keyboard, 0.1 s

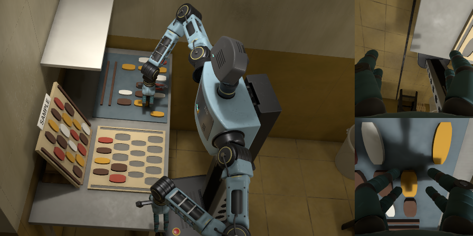R 24 1567 1235, 0 100 -1, -1 -1 -100, 44, tips 19 -30 131, 19 30 131, -19 30 131, -19 -30 131. L 88 1457 588, 0 100 0, -20 0 98, 112, tips 19 66 131, 19 -66 131, -19 -66 131, -19 66 131. Base. Camera 1628, 9 81 58, 99 -11 0

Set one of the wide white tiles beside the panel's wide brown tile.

R> d7 w23 x1
